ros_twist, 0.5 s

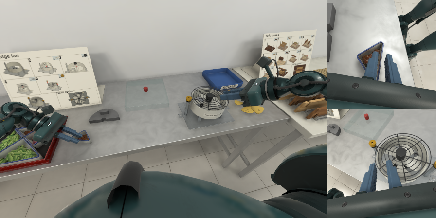R 424 -333 195, 64 46 -61, 58 -81 -1, 21. L 459 276 43, -21 -69 -69, -96 29 0, 16. Base. Camera 108 -18 510, 68 -15 -72, -22 -98 0

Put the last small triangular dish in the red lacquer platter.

right_twist: {linear: {x: 0.000, y: 0.000, z: 0.000}, angular: {x: 0.00, y: 0.00, z: 0.00}}
right_gripper: {position: 0.021}
left_twist: {linear: {x: -0.001, y: -0.005, z: -0.019}, angular: {x: 0.00, y: 0.00, z: 0.00}}
left_gripper: {position: 0.015}
cmd_vel: {linear: {x: 0.000, y: 0.000}, angular: {z: 0.000}}
